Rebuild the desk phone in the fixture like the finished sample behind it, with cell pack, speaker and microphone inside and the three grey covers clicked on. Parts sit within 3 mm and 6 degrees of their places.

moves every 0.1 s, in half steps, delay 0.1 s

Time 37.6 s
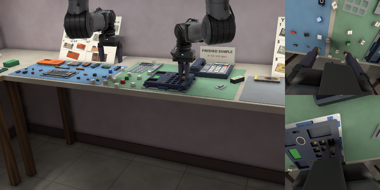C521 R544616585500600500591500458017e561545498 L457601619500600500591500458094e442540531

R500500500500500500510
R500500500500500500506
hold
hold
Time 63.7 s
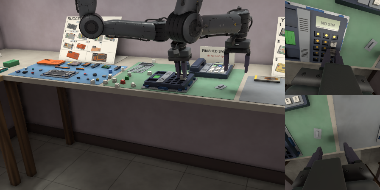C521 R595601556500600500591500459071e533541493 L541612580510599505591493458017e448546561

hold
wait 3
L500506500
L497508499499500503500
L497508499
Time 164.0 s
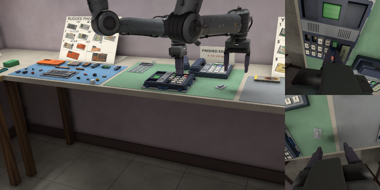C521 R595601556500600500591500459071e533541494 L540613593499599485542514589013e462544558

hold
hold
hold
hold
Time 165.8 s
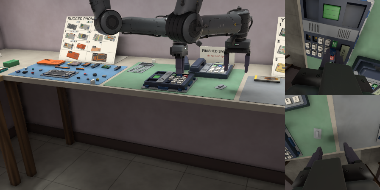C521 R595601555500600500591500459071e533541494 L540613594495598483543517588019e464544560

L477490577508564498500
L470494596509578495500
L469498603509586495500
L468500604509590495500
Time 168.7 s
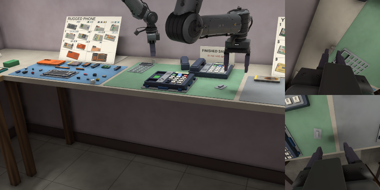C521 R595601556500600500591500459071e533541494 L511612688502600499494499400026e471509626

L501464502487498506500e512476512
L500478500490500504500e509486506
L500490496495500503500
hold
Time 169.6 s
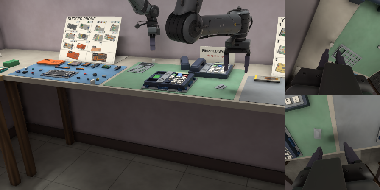C521 R595602556500600500591500459071e533541493 L511606688498600490495490401026e474504628

R499540498e498544501 L500542500e498544501
R500536500e499540503 L499536503e498538501
R500526500e499528503 L501524502e498526501
L501510502
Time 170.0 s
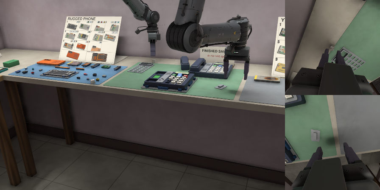C521 R595611556500600500591500459071e533551494 L511615688498600490495490401026e474514628

hold
hold
hold
hold
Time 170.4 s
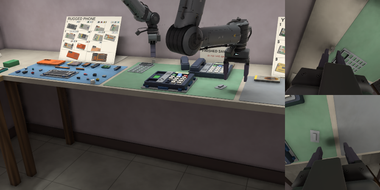C521 R595611556500600500591500459071e533551494 L511615688498600490495490401026e474514628

L500492500499502498500e490508499
L502482499499506498500e485514498
L500478500502508499500e484516496
L500480500502508499500e485514495
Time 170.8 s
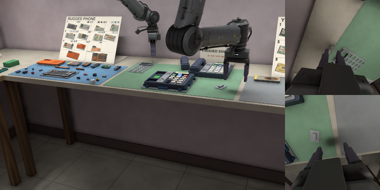C521 R595611556500600500591500459071e533551494 L511613688499600490492490401026e472516628

L499488498e495508499
L500496500e498502501
Le500502500
hold
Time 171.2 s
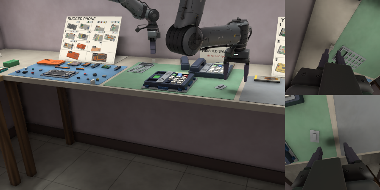C521 R595611556500600500591500459071e533551494 L511611688499600491489491401026e470518627

L500502500
R500510500e503508498 L500510500e502508499
R500522500e503522498 L500522500e500522500
R500526500e500530500 L499528498e500528500
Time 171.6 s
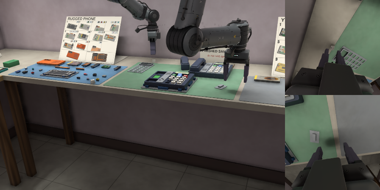C521 R595614556500600500591500459071e533553493 L511613688499600491489491401026e470520627

R500520500e501522502 L500520500e500522500
Re501508502
hold
hold
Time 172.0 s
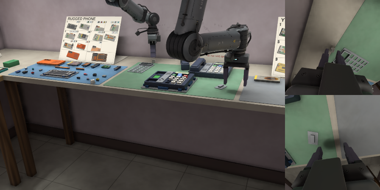C521 R595616556500600500591500459071e533556494 L511616688499600491489491401026e470523627

hold
L499500498500494500500
L500500500501482502504
L500500500502456503500
L502500499504430502500
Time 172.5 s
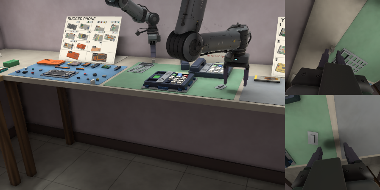C521 R595616556500600500591500459071e533556494 L511616688499600491496491400026e470524627

L500502500505412504500
L500502500502404508500
L503500501501402509500
L503498501501404509500
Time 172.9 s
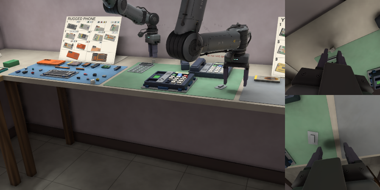C521 R595616556500600500591500459071e533556494 L512616688499600493564495423030e469532620

L500500500498410508500
L500502500497420507500
L501500502499446505500
L500500500498474504500
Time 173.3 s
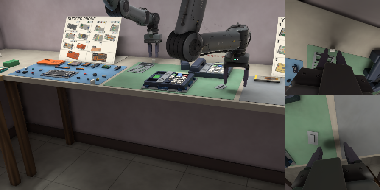C521 R595616556500600500591500459071e533556494 L512616688499600491596499473030e471534618

L500500500498490501500
hold
L500500500
hold
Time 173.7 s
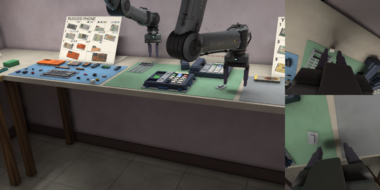C521 R595616556500600500591500459071e533556494 L512616688499600490599500485030e472533618

hold
L500512500498504501500
L501522497497508502500
L501522497497508502500
L501520497
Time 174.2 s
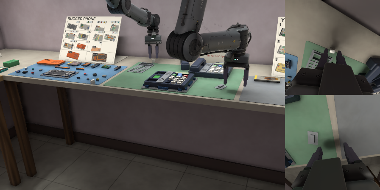C521 R595616556500600500591500459071e533556494 L512618688497599489598501482030e473530620

L499512498
L499504498
hold
L500500500500500500483
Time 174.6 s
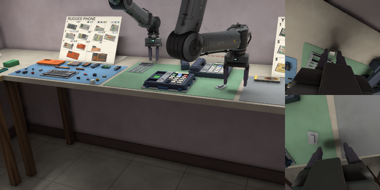C521 R595616556500600500591500459071e533556494 L512621687497599488598501480030e474527623

hold
hold
hold
hold
hold
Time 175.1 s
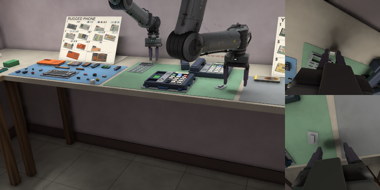C521 R595616556500600500591500459071e533556494 L512621687497599488598501480019e474527623

hold
hold
R500496500 L500496500e500492504
R500482500e502484499 L500482500e500480504
R500466500e502468499 L499466503e500468500
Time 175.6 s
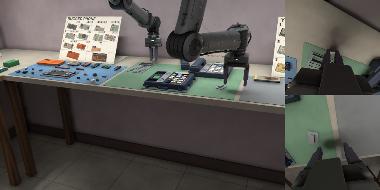C521 R595616556500600500591500459071e533555494 L512621687497599488598501480017e474526623

R500454500e498460501 L500454500e497468495
R500452500e498458504 L501450497e495472491
R500456500e499458503 L499456498e498464497
R500464500e505460497 L499466498e506450506
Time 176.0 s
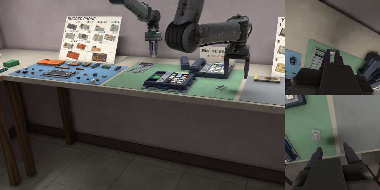C521 R595606556500600500591500459071e532547494 L512611687497599488598501480017e474519622

R500480500e507472493 L500480500e508454509
Re504490495 Le506480506
hold
hold
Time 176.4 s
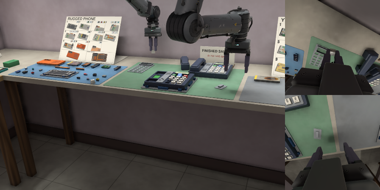C521 R595602556500600500591500459071e533541493 L512606687497599488598501480017e475511623

L501498502
hold
L501500495
L502500485500502500500
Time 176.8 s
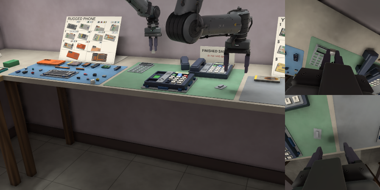C521 R595601556500600500591500459071e533541493 L512606687497599488598501480017e474511623

L504502460501504497500
L505502436504504495500e463590420
L506504414505504497500e466590402
L508502394505506497500e470582385
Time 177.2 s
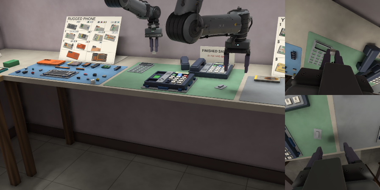C521 R595601556500600500591500459071e533541494 L513606677498600491597500478017e468530606

L513502379506506494500
L513502372506508494500
L512504371506508494500
L515502371506506494500
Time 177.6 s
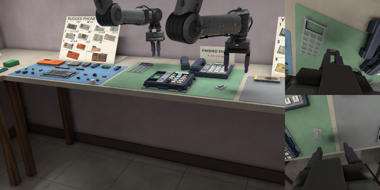C521 R595601555500600500591500459071e533541494 L515607654501600495596498473017e462541585

L516502373506506494500
L514502374506508494500
L513502375506508494500
L513502375504508495500
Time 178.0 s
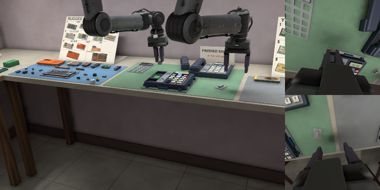C521 R595601556500600500591500459071e533541494 L518607625505600500595495468017e451546564

L513504375504508495500
L514502377506506494500
L515504378504506495500
L513514387503508493500
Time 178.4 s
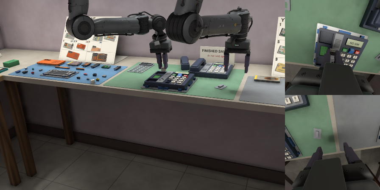C521 R595601556500600500591500459071e533541494 L522607594510599505592493462017e431545560

L510522402
L506520438501504497500
L505516469
L504514491
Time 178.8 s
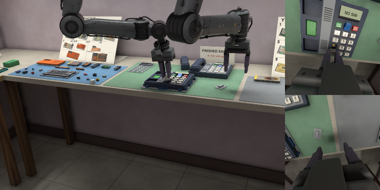C521 R595601555500600500591500459071e533541494 L523611576513599506591491458017e427544566

L502512499
hold
hold
hold
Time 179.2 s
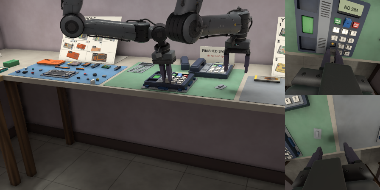C521 R595601556500600500591500459071e533541494 L524613575513599506590491458017e428544567

hold
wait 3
L498498501501500502500
L496498500500500504500
L497500499499500505500
